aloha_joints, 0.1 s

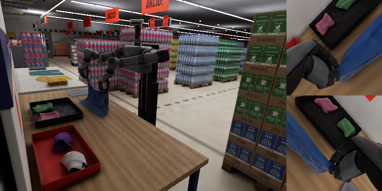R joints 34 66 -33 130 62 -83 46, 499 -173 229, -24 -1 -97, 93 26 -24, 0, tips 18 43 122, 24 57 124, 6 56 124, -13 52 121. L joints 50 88 -61 131 68 -59 52, 497 229 195, -24 0 -97, -95 19 23, 3, tips 16 -39 122, 25 -58 123, 6 -58 124, -13 -55 121. Torso joints 703. Base. Camera 1034 1366 537, -59 -75 -29, -79 61 4
[0.872, 1.544, -1.058, 2.293, 1.184, -1.030, 0.906, 0.03, 0.016, -0.039, 0.122, 0.025, -0.058, 0.123, 0.006, -0.058, 0.124, -0.013, -0.055, 0.121, 0.593, 1.149, -0.577, 2.270, 1.091, -1.455, 0.809, 0.00, 0.018, 0.043, 0.122, 0.024, 0.057, 0.124, 0.006, 0.056, 0.124, -0.013, 0.052, 0.121, 0.703, 0.000, 0.000, 0.000]

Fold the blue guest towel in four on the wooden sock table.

[0.849, 1.546, -1.073, 2.311, 1.170, -1.029, 0.918, 0.00, 0.019, -0.049, 0.118, 0.024, -0.052, 0.121, 0.006, -0.057, 0.123, -0.013, -0.055, 0.121, 0.563, 1.173, -0.594, 2.298, 1.086, -1.433, 0.825, 0.00, 0.019, 0.052, 0.118, 0.023, 0.049, 0.121, 0.006, 0.054, 0.123, -0.013, 0.053, 0.121, 0.703, 0.000, 0.000, 0.000]
